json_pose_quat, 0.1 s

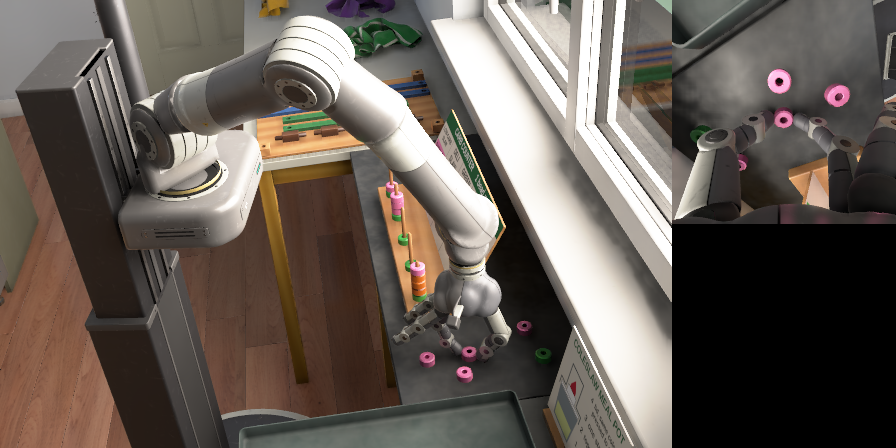R 543 -105 24, 0 0 -100, -94 33 0, 25, tips 0 -26 176, 30 124 158, 0 23 178, -30 125 156. Camera 531 -1227 1083, -14 81 -56, 99 10 -11
{"arm": {"position": [0.543, -0.105, 0.024], "rotation": [0.001, 0.578, -0.816, 0.000], "gripper": 0.025, "thumb": [0.000, -0.026, 0.176], "index": [0.030, 0.124, 0.158], "middle": [0.000, 0.023, 0.178], "ring": [-0.030, 0.125, 0.156]}}

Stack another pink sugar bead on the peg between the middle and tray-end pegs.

{"arm": {"position": [0.542, -0.104, 0.025], "rotation": [0.002, 0.578, -0.816, -0.001], "gripper": 0.009, "thumb": [0.000, -0.021, 0.174], "index": [0.030, 0.118, 0.163], "middle": [0.000, 0.014, 0.175], "ring": [-0.030, 0.118, 0.162]}}
